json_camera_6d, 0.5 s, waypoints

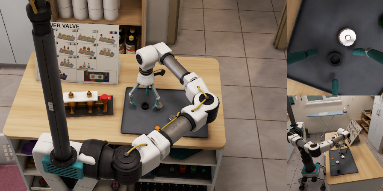R 8 32 1952, -1 68 73, -17 72 -67, 87, tips 0 -51 199, 43 25 199, -43 25 199. Base. Camera 1495, 1 -68 -74
{"arm": {"position": [0.008, 0.032, 1.952], "rotation": [0.986, 0.128, -0.106, -0.166, 0.721, -0.673], "gripper": 0.087, "thumb": [0.000, -0.051, 0.199], "index": [0.043, 0.025, 0.199], "middle": [-0.043, 0.025, 0.199]}, "base": [0.000, 0.000, 0.000]}

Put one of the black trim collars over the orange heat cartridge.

{"arm": {"position": [0.008, 0.043, 1.964], "rotation": [0.986, 0.128, -0.108, -0.167, 0.722, -0.671], "gripper": 0.066, "thumb": [0.000, -0.038, 0.199], "index": [0.033, 0.019, 0.199], "middle": [-0.033, 0.019, 0.199]}, "base": [0.000, 0.000, 0.000]}
